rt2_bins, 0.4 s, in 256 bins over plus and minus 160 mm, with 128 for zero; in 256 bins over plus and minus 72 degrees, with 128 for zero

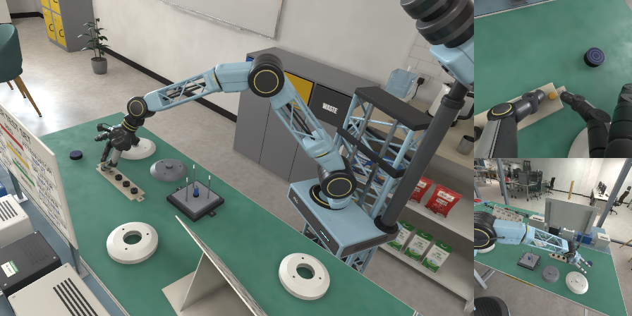R 879 -386 32, 54 -8 -84, -5 -100 6, 28, tips 0 -27 176, 30 123 158, 0 24 178, -30 125 157. Base. Camera 904 725 826, -39 -72 -57, -91 40 12

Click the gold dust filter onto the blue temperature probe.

0 129 128 127 128 128 128 220 128 131 128 128 128 128 128 124 128 128 128 128 128 128 128
